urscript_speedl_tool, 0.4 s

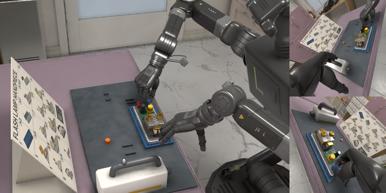R 42 886 1163, -1 100 -3, -65 -3 -76, 3, tips 15 35 124, 16 60 125, 7 45 63, -10 43 56, -22 41 51. L 139 768 813, 0 100 -1, 93 -1 -37, 96, tips 15 10 123, 21 -104 124, 4 -105 125, -13 -105 121, -28 -102 104. Camera 950, 2 60 80, 100 -3 0

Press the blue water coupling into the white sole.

speedl(in_tool([0.000, -0.001, -0.001, 0.00, 0.00, 0.00]), a=5) # right
rq_move(238) # right
set_thumb([-0.003, -0.035, 0.010]) # right
set_index([-0.006, 0.038, 0.011]) # right
set_middle([0.000, 0.000, 0.000]) # right
set_ring([0.000, 0.000, 0.000]) # right
set_little([0.000, 0.000, 0.000]) # right
speedl(in_tool([-0.086, -0.140, 0.018, 0.00, -0.01, 1.14]), a=5) # left
rq_move(104) # left
set_thumb([0.000, -0.045, 0.001]) # left
set_index([0.000, 0.047, 0.000]) # left
set_middle([0.000, 0.042, 0.000]) # left
set_ring([0.000, 0.042, 0.000]) # left
set_little([0.001, 0.036, 0.013]) # left
